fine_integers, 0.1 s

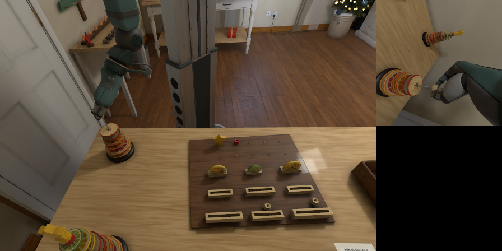R 77 -547 195, -44 -39 -81, 66 -75 0, 5, tips 15 34 124, 15 63 125, 7 44 66. Base. Camera 597 -621 564, -55 43 -71, 67 74 -7
7743,-54657,19536,26142,9961,-8525,490,1468,3360,12432,1518,6300,12527,687,4402,6649,0,0,0

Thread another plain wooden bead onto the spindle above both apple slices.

7746,-54670,15923,26107,9999,-8471,0,1502,3997,12262,1629,5739,12411,676,4397,6706,-19,0,-2
